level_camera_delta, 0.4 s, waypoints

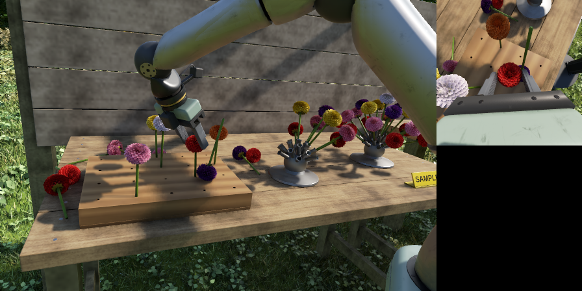R -44 213 690, 38 84 38, 76 -5 -65, 55. Base. Camera 349, 2 30 95, 100 -8 0

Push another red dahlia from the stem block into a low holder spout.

R503506502 B500500500
